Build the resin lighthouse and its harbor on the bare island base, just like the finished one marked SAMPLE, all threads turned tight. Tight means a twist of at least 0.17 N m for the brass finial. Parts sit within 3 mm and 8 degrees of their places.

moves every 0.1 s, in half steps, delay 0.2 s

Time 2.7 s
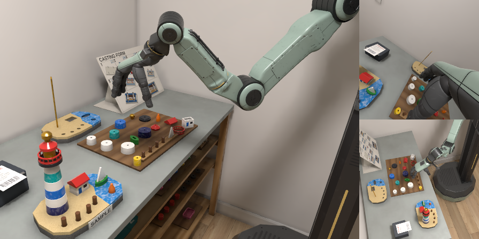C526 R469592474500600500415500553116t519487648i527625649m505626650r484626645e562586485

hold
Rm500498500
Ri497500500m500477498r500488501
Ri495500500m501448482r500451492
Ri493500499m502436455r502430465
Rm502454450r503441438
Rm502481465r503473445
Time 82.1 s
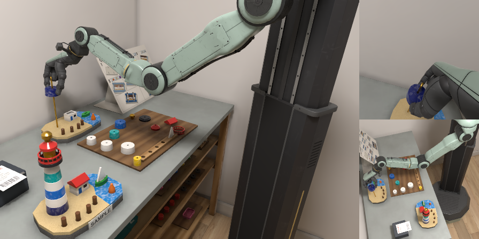C526 R381612534481595475420500560033t519520649i519589650m508554576r487552568e490580491

R500568500
R502568499
R500568500
R500568500
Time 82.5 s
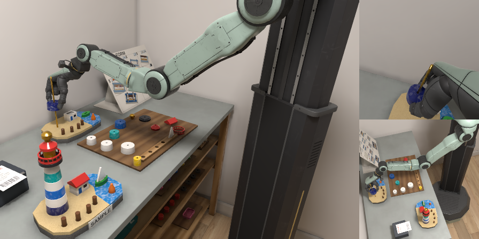C526 R381628534481595475420499560033t519520649i519589650m508554576r487552568e493583490

R500562500t503521496r499500499
R500552500
R500538500
R500526500
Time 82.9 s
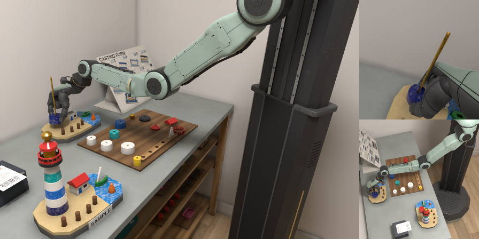C526 R381644534481595475420499560033t519520649i519589650m508554576r486552567e493583490

R500516500
hold
hold
R500500500
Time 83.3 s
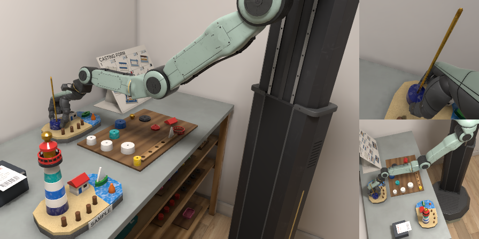C526 R381648534480595476420499560033t520520649i519589650m508554576r486552567e492583490

hold
Rt501515498i502485498
R500500500t500505500i500495500
R500502500t500499500i500501500
hold
Ri500501500
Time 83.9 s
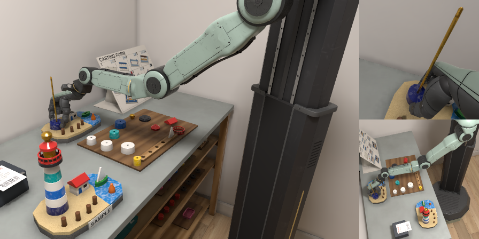C526 R381648535480595476420499560035t519519649i519590650m508554576r486552567e492582490

Rt500499500
Rt500497500i500503500
Rt500494500i500508500m500499504r500499504
R500498500t500493500i500508500m500500507r501497507
R505484506t500497500m500500507r501497508
R514472515m500500507r501498507
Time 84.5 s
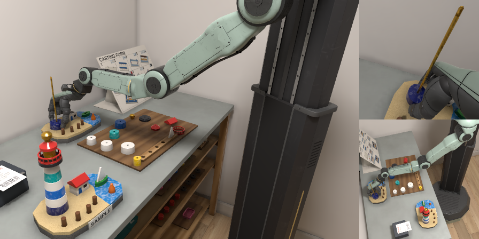C526 R381648535480595476420499560041t519515649i519595650m508554577r486551568e492582490

R521470525m500499506r500500505
R524474533m500499505r500500504
R520482528
R514490520
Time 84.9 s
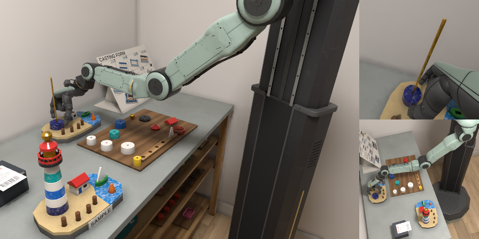C526 R384644538480595476420499561046t519511649i519600650m508553587r487548577e495584491

R506494508
hold
hold
R507484501t500502500i501499500
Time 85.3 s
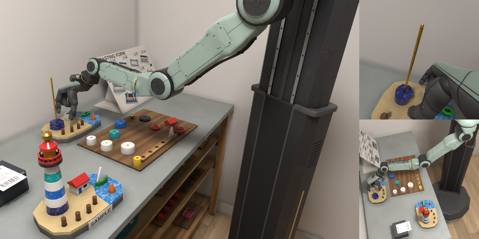C526 R387641542480595476420499560046t519511649i519600650m508552589r487548580e496584493

R518470505t500505500i501496500
R542474509503502496500t500502500i500499500
R566486513505502496500
R584490518505502496500
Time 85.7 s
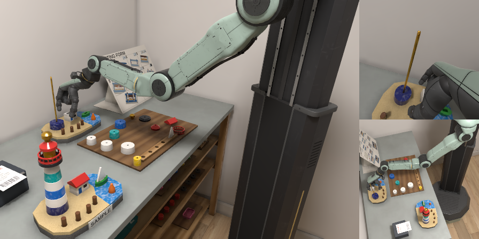C526 R389637543480595476420499560044t519513649i520599650m508552589r487548580e498586493

R596494521505502496500
R599498522505502496500
R599500522506502495500
R599500522506502495500
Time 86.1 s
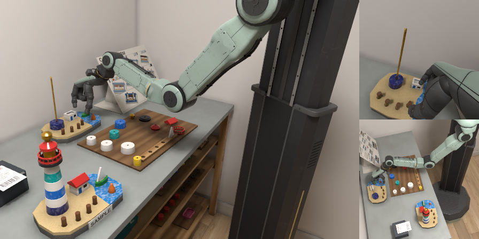C526 R407635547482596480422498562043t519514649i519599650m508552589r487548580e509595490

R600502523506500493500
R600504523506500493500
R600506523506502495500
R598506524506502495500
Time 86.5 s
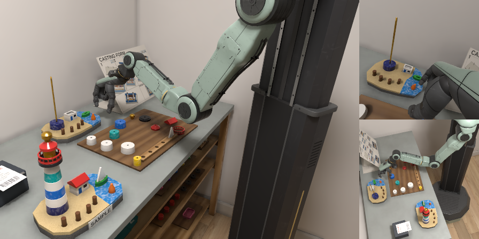C526 R429635552485598485423498563043t519514649i519599650m508552589r487548580e522603486

R597506522506502493500
R599506522506502493500
R600506523506502493500
R600508523506502493500
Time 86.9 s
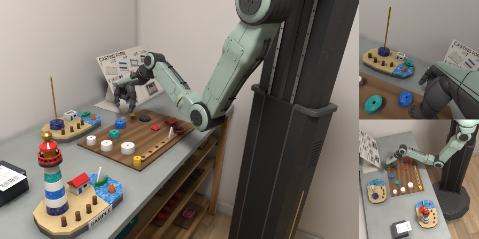C526 R451636557489599491424497564043t519514649i519599650m508552589r487548580e533608482

R598508524506502495500
R598508524506502495500
R598510524506504493500
R593514522506504493500
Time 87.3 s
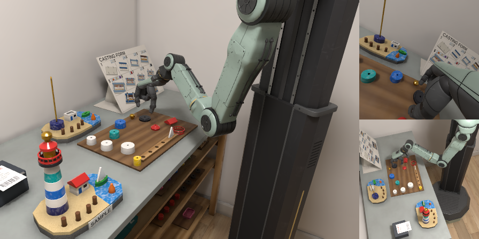C526 R476637563492600496425497566043t519514649i519599650m508552589r487548580e544611477

R585514520506502495500
R571516515505502496500
R553518513505502496500
R531520510
